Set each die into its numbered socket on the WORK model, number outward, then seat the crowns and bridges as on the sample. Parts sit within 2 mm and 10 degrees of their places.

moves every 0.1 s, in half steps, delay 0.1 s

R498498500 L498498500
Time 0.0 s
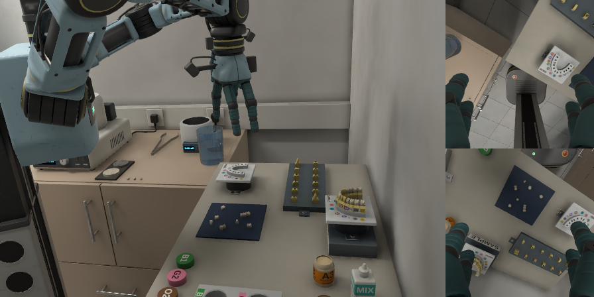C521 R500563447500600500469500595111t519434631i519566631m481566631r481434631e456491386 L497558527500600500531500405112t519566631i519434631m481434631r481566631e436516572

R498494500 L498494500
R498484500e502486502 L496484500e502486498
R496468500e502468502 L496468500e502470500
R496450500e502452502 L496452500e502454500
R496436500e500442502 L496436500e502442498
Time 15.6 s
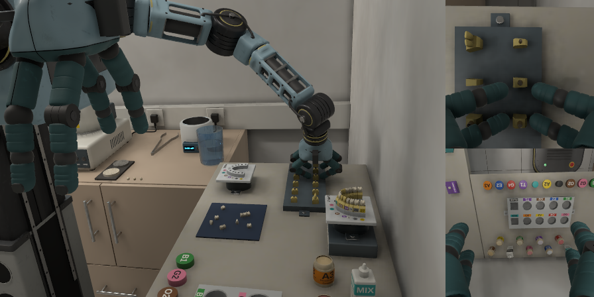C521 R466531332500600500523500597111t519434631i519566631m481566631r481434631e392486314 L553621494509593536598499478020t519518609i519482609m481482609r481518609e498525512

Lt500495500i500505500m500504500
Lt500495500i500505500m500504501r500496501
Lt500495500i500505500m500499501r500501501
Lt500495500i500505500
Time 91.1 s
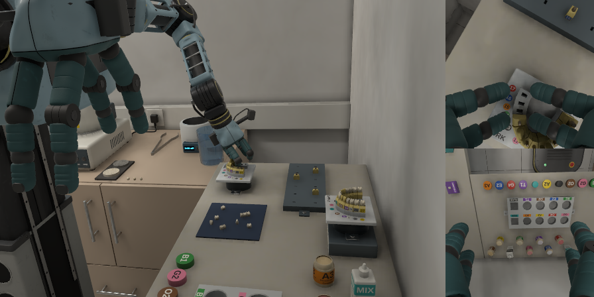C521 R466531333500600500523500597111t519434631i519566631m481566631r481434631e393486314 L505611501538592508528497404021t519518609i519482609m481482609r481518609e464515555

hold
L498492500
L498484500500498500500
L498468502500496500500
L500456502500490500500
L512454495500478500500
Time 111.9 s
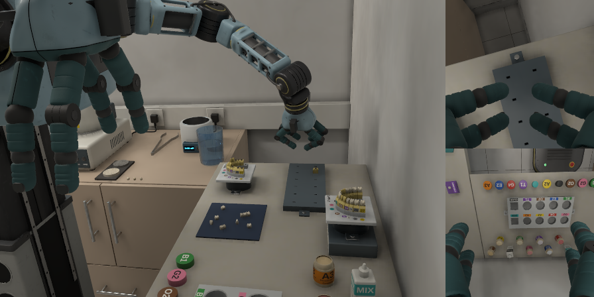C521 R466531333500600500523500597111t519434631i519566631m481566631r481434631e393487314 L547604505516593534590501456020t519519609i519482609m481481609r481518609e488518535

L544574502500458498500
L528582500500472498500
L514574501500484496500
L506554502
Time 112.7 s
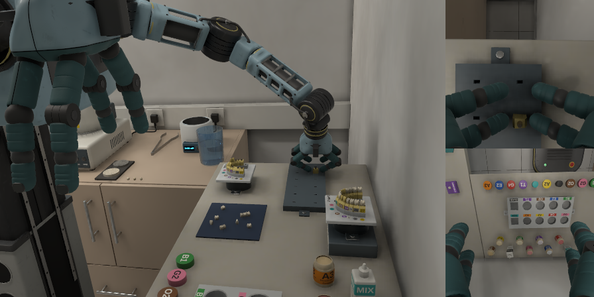C521 R466531333500600500523500597111t519434631i519566631m481566631r481434631e393487314 L555621505508593536598500478020t519519609i519482609m481481609r481518609e495529519

hold
Lt500495500i500505500m500505500r500495500
hold
Lt500495500i500505500r500495500
Lt500495500i500505500m500504500r500495500
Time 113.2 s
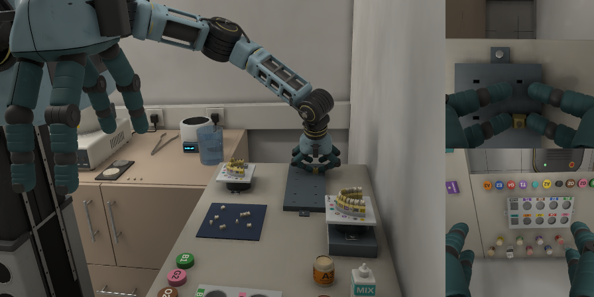C521 R466531332500600500523500597111t519434631i519566631m481566631r481434631e393487314 L555621505509593536598499478013t519515609i519486609m481485608r481514609e495529519

Lt500495500i500505500m500499500r500501500
Lt500495500i500505500m500499500r500501500
Lt500495500i500505500
Lt500495500i500505500
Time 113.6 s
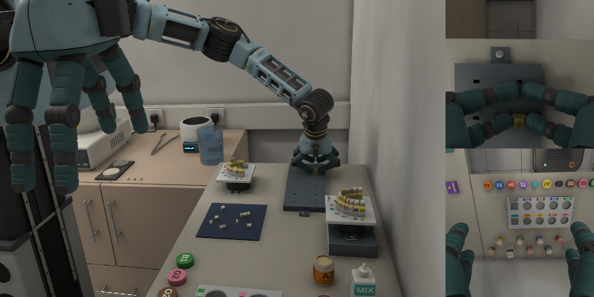C521 R466531332500600500523500597111t519434631i519566631m481566631r481434631e393487314 L555621505509593536598499478001t519509609i519491609m481485608r481514609e495529519

Lt500500499i500500499m500501500r500499500
Lt500500499i500502498m500503499r500497499
L498498502i500501498m500502499r500498499
L498490502t500499499i500502498m500503498r500496498
L498474502500502500500i500502498
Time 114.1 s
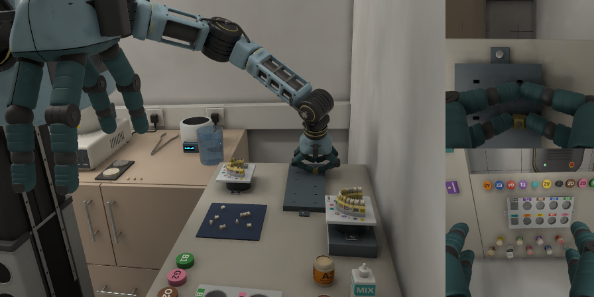C521 R466531333500600500523500597111t519434631i519566631m481566631r481434631e393487314 L555621505509593536598500478000t519507608i519493608m481486608r481514608e495529519

L498448502500504500500t500499499e503468520
L496426500500512500500t500500499i500501500m500501500r500499500
L488412499500524500500t500501500i500501500r500499499
L478416499500538500500t500500501i500501500
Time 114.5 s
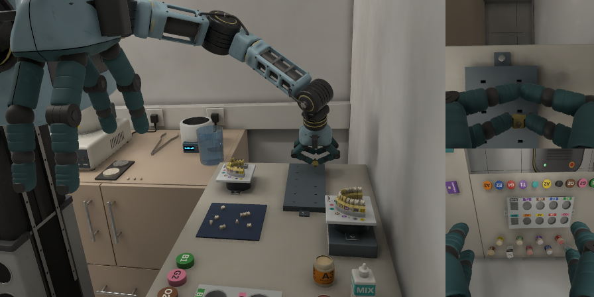C521 R466531333500600500523500597111t519434631i519566631m481566631r481434631e393487314 L555611504511593536596499473000t519508608i519493608m481485609r481513609e494523524

L464434500500546502500t500499500m500503499r500498499
L454456499500552502500t500498499i500502499m500504498r500497498
L446476499500552502500t500498499r500496499
L444488497500554500500t500499500i500501500m500502499r500498500
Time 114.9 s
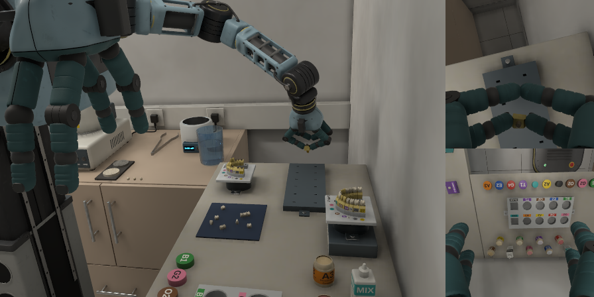C521 R466531333500600500523500597111t519434631i519566631m481566631r481434631e393487314 L550603504518593533588500452000t519507608i519494608m481486609r481513608e490518532

L442496497500554500500
L440500495500554500500r500498499
L440500493500554500500i500501499
L438500493500552500500
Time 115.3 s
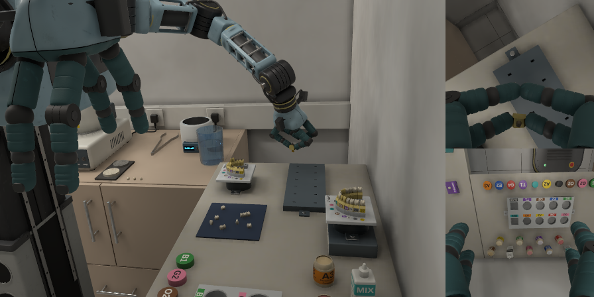C521 R466531333500600500523500597111t519434631i519566631m481566631r481434631e393487314 L541602504528592526570500428000t519507609i519493609m481486609r481513609e484516541

L438500493500552502500
L438500493500554502500
L438500493500554502500
L438500493498554500500
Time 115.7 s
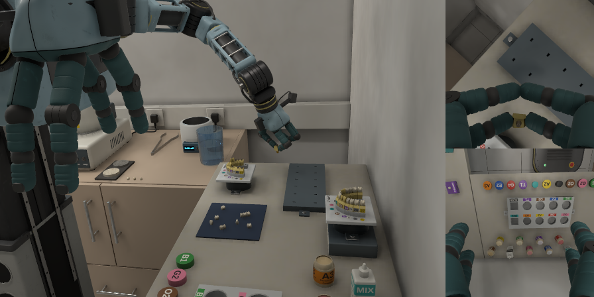C521 R466531333500600500523500597111t519434631i519566631m481566631r481434631e393487314 L532602502534593517546500411000t519507609i519493608m481486609r481513609e476515547

L438500493498554500500
L436498494498554500500
L436498494500554500500
L438502493500552500500
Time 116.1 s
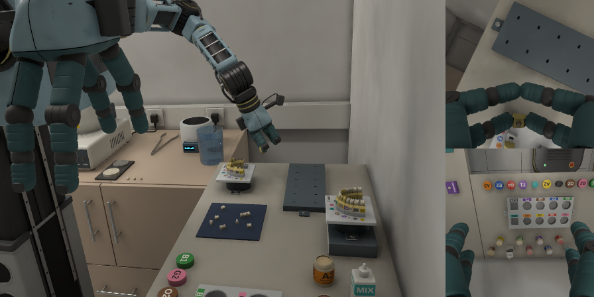C521 R466531333500600500523500597111t519434631i519566631m481566631r481434631e393487314 L522602501537593506518500402000t519507609i519493608m481486609r481513609e467514553

L443506491500552500500
L454516493500546500500
L470526494498534500500
L484530497498522500500
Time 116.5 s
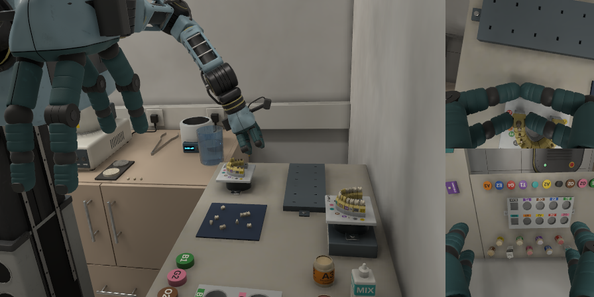C521 R466531333500600500523500597111t519434631i519566631m481566631r481434631e393487314 L514604499538593496489500401000t519507609i519493608m481486609r481513609e459513557

L492528498
L496520500
hold
hold
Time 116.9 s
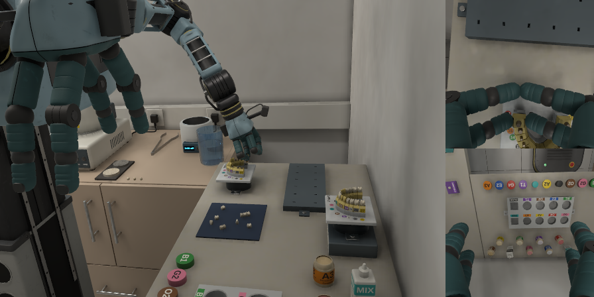C521 R466531333500600500523500597111t519434631i519566631m481566631r481434631e393487314 L513608499537593493484499401000t519507609i519493608m481486609r481513609e460514557

hold
hold
hold
L496500500506500500500
L494502500512500499500
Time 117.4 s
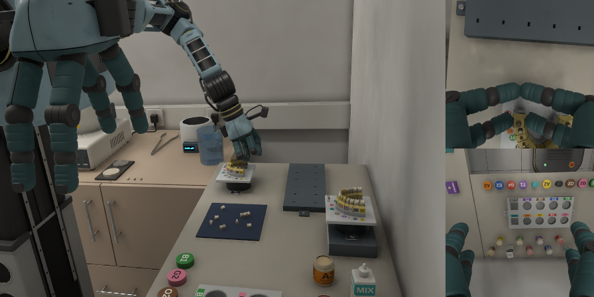C521 R466531333500600500523500597111t519434631i519566631m481566631r481434631e393487314 L513608499537593494484500401000t519507609i519493608m481486609r481513609e460514557

L494504500514500499500
L494506500
L496510500506500500500
L496512500
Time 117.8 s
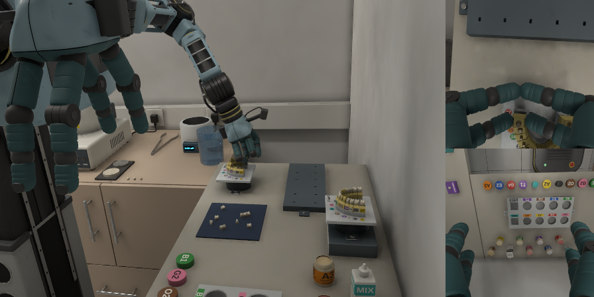C521 R466531333500600500523500597111t519434631i519566631m481566631r481434631e393487314 L512609499537593499484505401000t519507609i519493608m481486609r481513609e462515556

L498512500
L498510500
hold
hold
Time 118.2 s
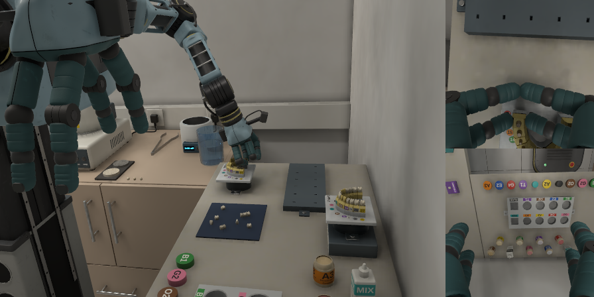C521 R466531333500600500523500597111t519434631i519566631m481566631r481434631e393487314 L512611499537593500484506401000t519507609i519493608m481486609r481513609e464515555

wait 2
Lt500500499i500500499r500499499
Lt500505500i500495500m500499499r500501499
Lt500510501i500490501m500497500r500504500
Lt500510501i500489501m500496500r500505500
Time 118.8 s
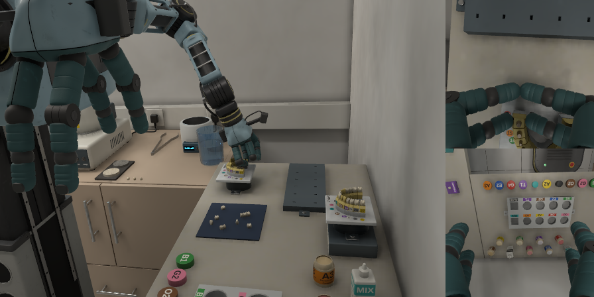C521 R466531333500600500523500597111t519434631i519566631m481566631r481434631e393487314 L512611499537593500484506401002t519510609i519491608m481485609r481514609e464516555

hold
hold
hold
hold
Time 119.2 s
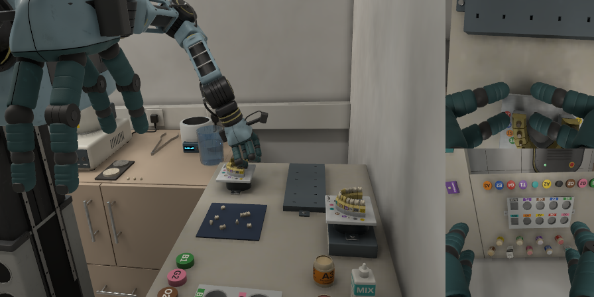C521 R466531333500600500523500597111t519434631i519566631m481566631r481434631e393487314 L512611499537593500484506401020t519518609i519482609m481482609r481519609e464516555

L498496500
L498492500
L498480500
L498464500500504500500
L494456492500512502500
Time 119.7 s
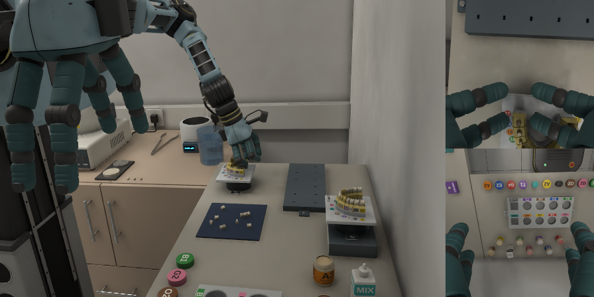C521 R466531333500600500523500597111t519434631i519566631m481566631r481434631e393487314 L512609499538593500484506401020t519518609i519481609m481482609r481519609e462515555

L489458479498524506500
L479468455498534508500
L470482430499542510500e527500488
L459492408501548512500e553504475
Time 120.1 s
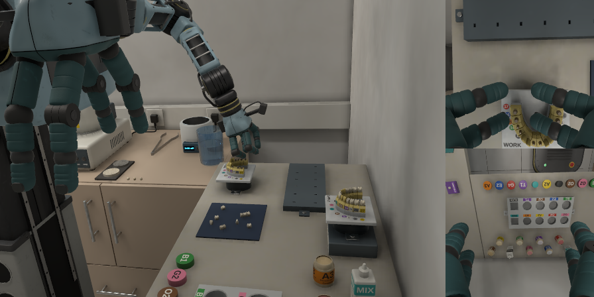C521 R466531333500600500523500597111t519434631i519566631m481566631r481434631e393487314 L511604496535594496474505404020t519518609i519481609m481482609r481519609e460513556

L454498394501550512500e570510462
L450508389501550512500e581514451
L446520385501550512500
L446538387503548512500
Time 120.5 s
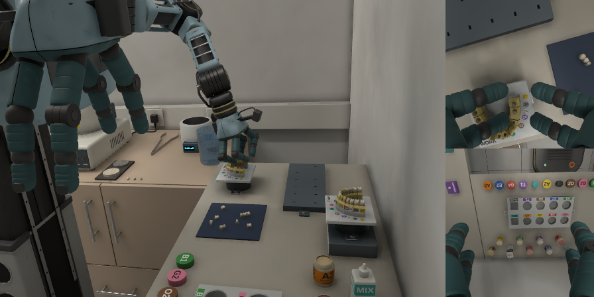C521 R466531333500600500523500597111t519434631i519566631m481566631r481434631e393487314 L504603481527596488450504413020t519518609i519481609m481482609r481519609e470515552

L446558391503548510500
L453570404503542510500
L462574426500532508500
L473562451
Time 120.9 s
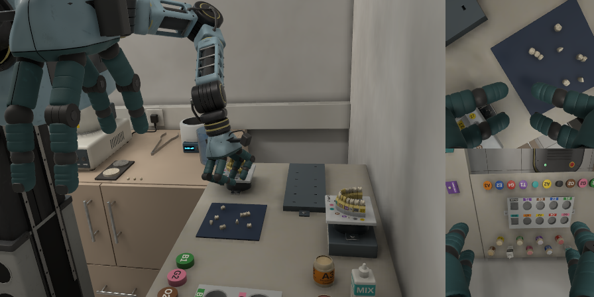C521 R466531333500600500523500597111t519434631i519566631m481566631r481434631e393487314 L496611463518597485429502429020t519518609i519481609m481482609r481519609e484521539

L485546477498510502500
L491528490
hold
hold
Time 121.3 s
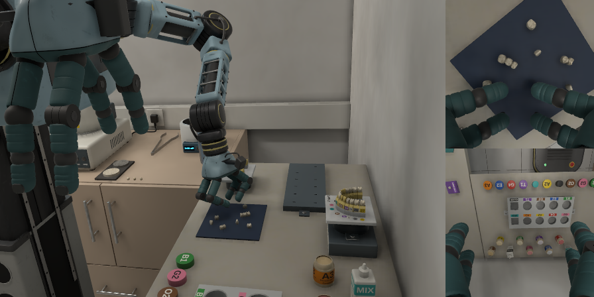C521 R466531332500600500523500597111t519434631i519566631m481566631r481434631e393487314 L493620457514598483424500435020t519518609i519481609m481482609r481519609e488526532

hold
hold
L500494502t500499500i500501500m500501500r500499500
L500488502t500498499i500503499m500503499r500497499
L498476502500502500500t500498500i500503500m500503500r500497500e504484500
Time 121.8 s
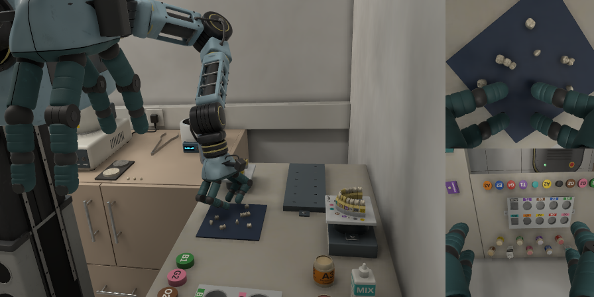C521 R466531332500600500523500597111t519434631i519566631m481566631r481434631e393487314 L493620457514597483424500436020t519518609i519482609m481482609r481519609e488527531

L498468498500506500500t500498499i500503499m500502499r500498499
L500470492500516500500t500500501i500500501m500500501r500500501
L501476482502528500500t500499500i500500501m500500501r500499500
L504486472502538500500
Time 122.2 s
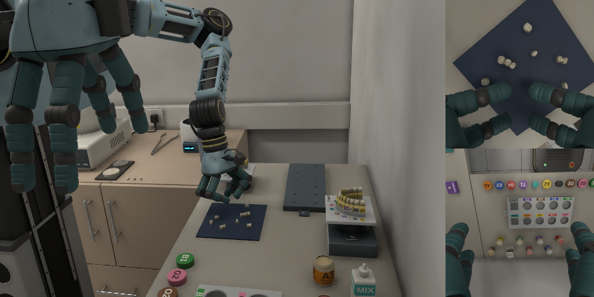C521 R466531333500600500523500597111t519434631i519566631m481566631r481434631e393487314 L493616456514597482421500439016t519516609i519484609m481484609r481516609e489523531

L508492465502546500500r500499500
L508496463500548500500
L510498461500550500500i500500499
L508498462500550500500
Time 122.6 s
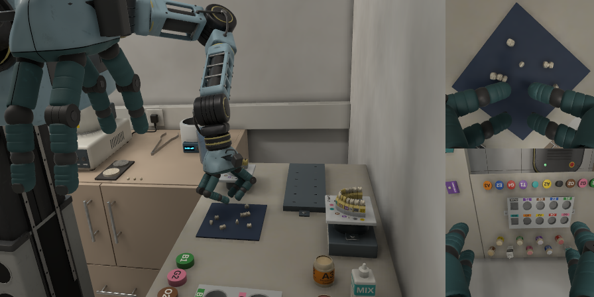C521 R466531332500600500523500597111t519434631i519566631m481566631r481434631e393487314 L494615451509598481408500460015t519515609i519484610m481484609r481515609e493521526

L508500462500550500500
L508500462500550500500
L508500463500550500500
L508506465500548500500e521488453
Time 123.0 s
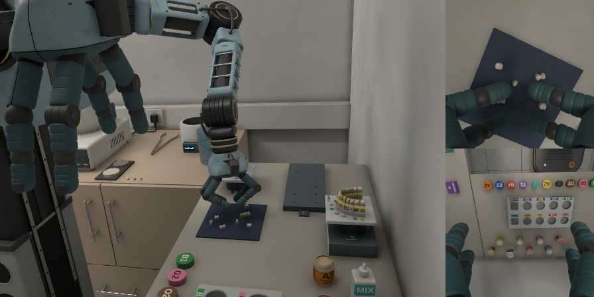C521 R466531332500600500523500597111t519434631i519566631m481566631r481434631e393487314 L496615444503598479401500486015t519515609i519484609m481484609r481515609e497520520

L506514470500544500500
L503524476500534500500
L501530486500522500500
L500526494500512500500
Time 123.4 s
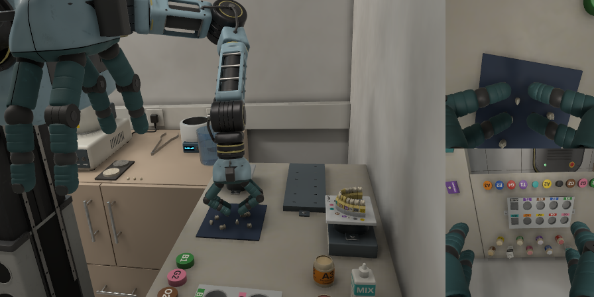C521 R466531332500600500523500597111t519434631i519566631m481566631r481434631e393487314 L497617440498598479400500509015t519515609i519484609m481484609r481515609e499520513

L500520498
L500512500
hold
hold
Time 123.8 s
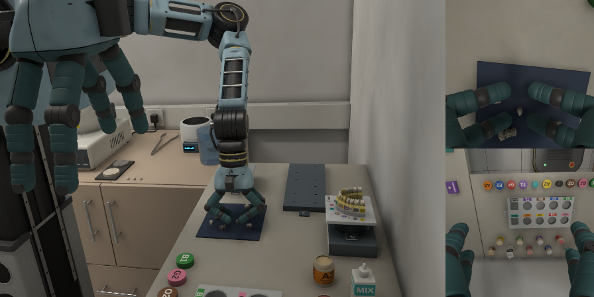C521 R466531332500600500523500597111t519434631i519566631m481566631r481434631e393487314 L497621439497598480401500513015t519515609i519484609m481484609r481515609e499521511

L498500502
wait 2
L498504502
L498510502
L498516502
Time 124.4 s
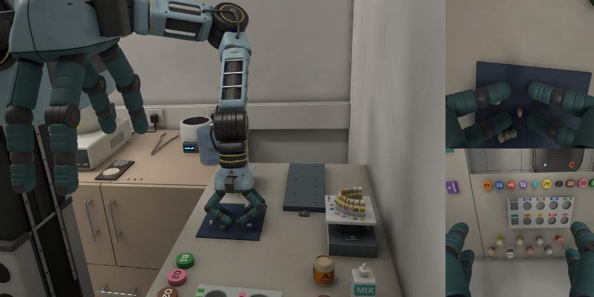C521 R466531332500600500523500597111t519434631i519566631m481566631r481434631e393487314 L497621439497598480401500513015t519515609i519484609m481484609r481515609e499522511

L498518502
L498516502
L498512502
L498506502498498500500
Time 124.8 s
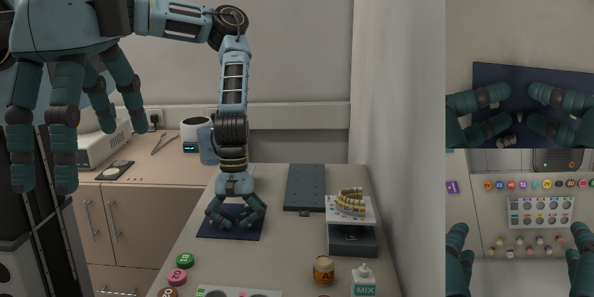C521 R466531332500600500523500597111t519434631i519566631m481566631r481434631e393487314 L497624439497598480401500513015t519515609i519484609m481484609r481515609e499523511

hold
hold
L498500502500500500500
hold
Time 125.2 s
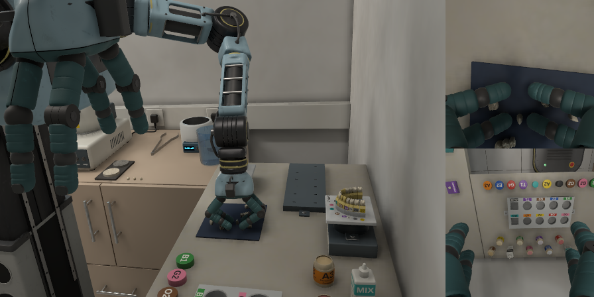C521 R466531332500600500523500597111t519434631i519566631m481566631r481434631e393487314 L497624439498598479401500512015t519515609i519484609m481484609r481515609e499524511

hold
Lt500495500i500505500m500505500r500495500
L498498502
Lt500495500m500505500r500495500
Lt500495500i500505500m500505500r500495500
Lt500495500i500505500m500505500r500495500
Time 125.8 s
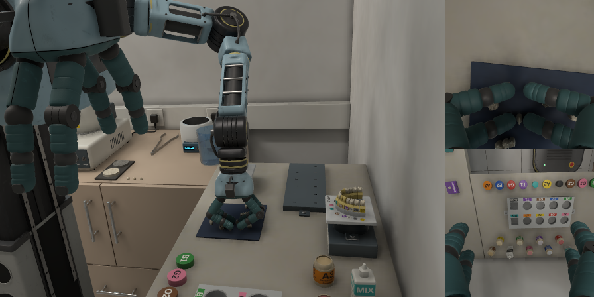C521 R466531332500600500523500597111t519434631i519566631m481566631r481434631e393487314 L497624439497598479401500512006t519510609i519488609m481489609r481511609e499523511

Lt500495500i500505500m500505500r500495500
Li500505500m500501500r500500501
Lt500500499i500500499m500501499r500499499
Li500500499
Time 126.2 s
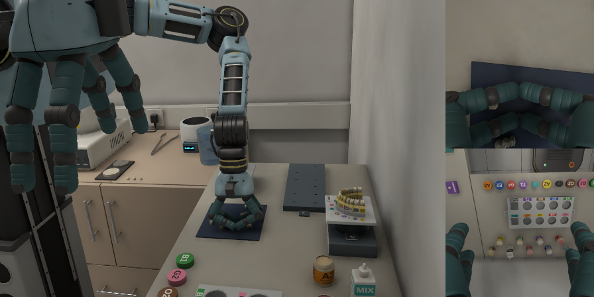C521 R466531332500600500523500597111t519434631i519566631m481566631r481434631e393487314 L497624439497598479401500512000t519506610i519493610m481492610r481508610e499523511

L498498502t500500499
L498492502
L498482504
L499460510
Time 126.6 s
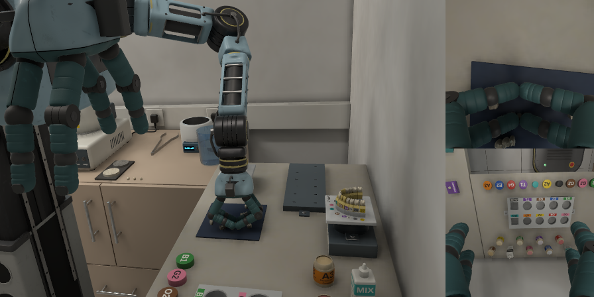C521 R466531332500600500523500597111t519434631i519566631m481566631r481434631e393487314 L497624439497598479401500512000t519506609i519492609m481492609r481508609e499523511

L497438522
L497418552500504500500
L495408582500508500500
L490416611500514500500e441454625
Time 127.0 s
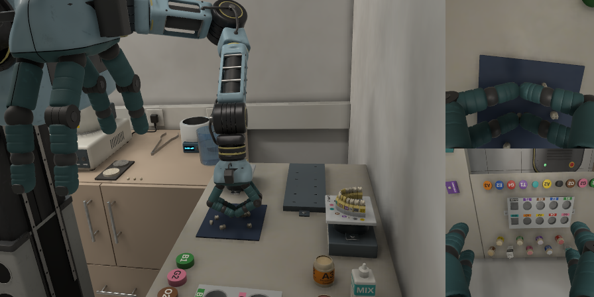C521 R466531332500600500523500597111t519434631i519566631m481566631r481434631e393487314 L497616442498598479401500512000t519506609i519492609m481492609r481508609e498518516

L487434625500518500500e417472637
L485458635500522500500e399492632
L486478637500522502500e387500622
L486492639502524502500e382502607
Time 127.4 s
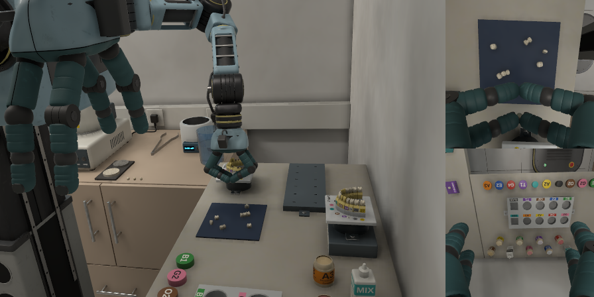C521 R466531333500600500523500597111t519434631i519566631m481566631r481434631e393487314 L495604462496598479402501522000t519506609i519492609m481492609r481508609e483512542

L486498639502524502500
L487500629502524500500
L488500611502522500500
L490502581502520500500
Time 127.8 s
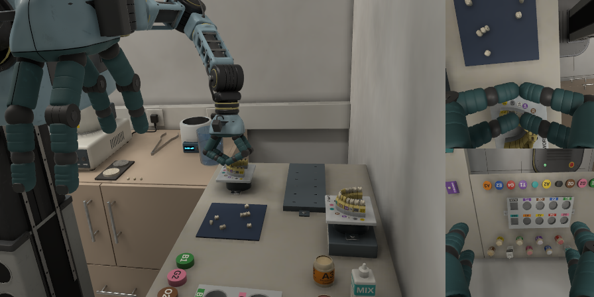C521 R466531333500600500523500597111t519434631i519566631m481566631r481434631e393487314 L494603483493598480406501534000t519506609i519492609m481492609r481508609e465512555

L493506550502516500500
L495512526
L497518512
L496518504
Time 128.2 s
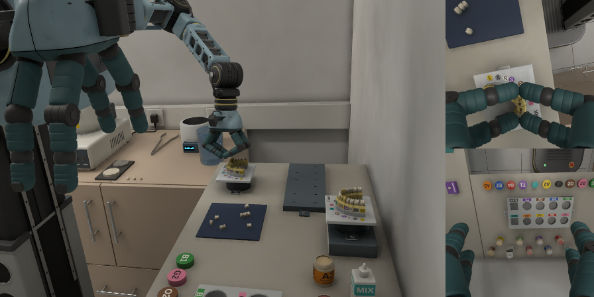C521 R466531333500600500523500597111t519434631i519566631m481566631r481434631e393487314 L493604491492598481409501542000t519506609i519492609m481492609r481508609e461512556

L496516502
hold
hold
hold
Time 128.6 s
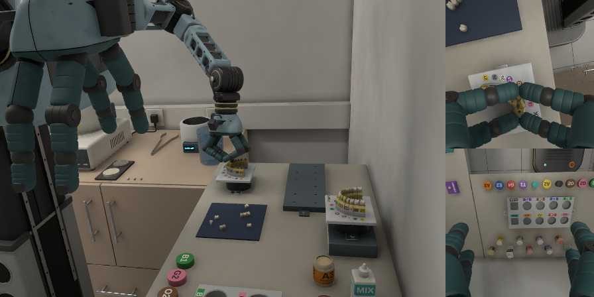C521 R466531333500600500523500597111t519434631i519566631m481566631r481434631e393487314 L493607491492598481409500542000t519506609i519492609m481492609r481508609e461512556

hold
L500500500500500502500
L500502502502502502500
L500504502
L500506502
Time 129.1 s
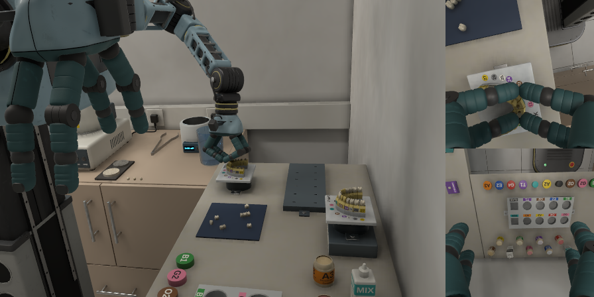C521 R466531333500600500523500597111t519434631i519566631m481566631r481434631e393487314 L493607492491598481409500542000t519506609i519492609m481492609r481508609e462512556

L498508502
L498508500
L498508500
hold
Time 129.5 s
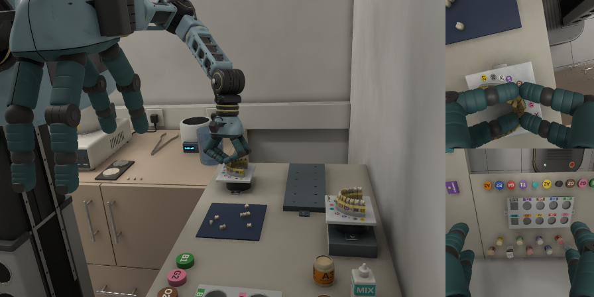C521 R466531333500600500523500597111t519434631i519566631m481566631r481434631e393487314 L493608492491598482410499543000t519506609i519492609m481492609r481508609e463513555

hold
hold
hold
Lt500501500i500499500m500500499r500500499
Lt500504500i500497500m500497500r500503500
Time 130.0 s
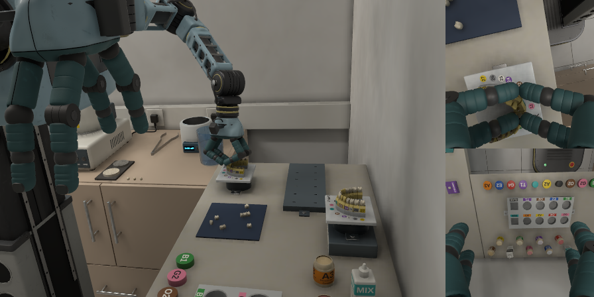C521 R466531333500600500523500597111t519434631i519566631m481566631r481434631e393487314 L493609492491598482410499543000t519506609i519492609m481492609r481508609e463513555

Lt500508500i500494500m500494500r500506500
Lt500508500i500493500m500493500r500507500
Lm500495500
hold
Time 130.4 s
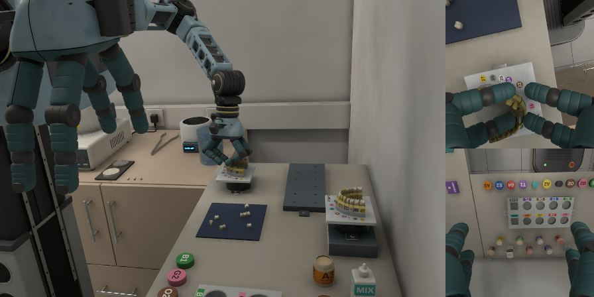C521 R466531333500600500523500597111t519434631i519566631m481566631r481434631e393487314 L493609492491598482410499543010t519513609i519487609m481487609r481513609e464513555

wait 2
L498498502
L498492500
L498482498500498500500
L497472490
